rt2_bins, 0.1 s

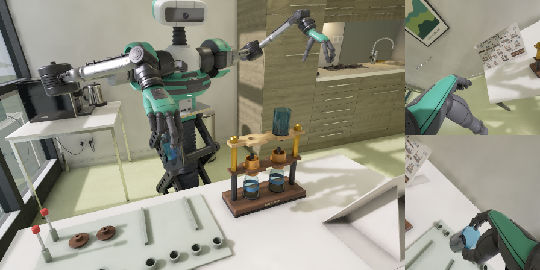R 466 -336 1079, -1 0 -100, 99 -17 -1, 51, tips 15 13 124, 24 79 126, 6 79 126, -10 42 56, -22 42 51. L 410 489 1205, 0 0 -100, -100 1 0, 96, tips 15 12 123, 21 -106 124, 4 -106 125, -13 -107 122, -28 -104 102. Base. Camera 952 -597 1309, -74 55 -38, 62 79 -5

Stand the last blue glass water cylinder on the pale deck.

0 130 146 134 128 128 129 159 128 128 128 128 128 128 128 128 128 128 128 128 128 128 128 128 128 128 128 128 128 0 128 128 128 128 128 128 128 128 128 128 128 128 128 128 128 128 128 128
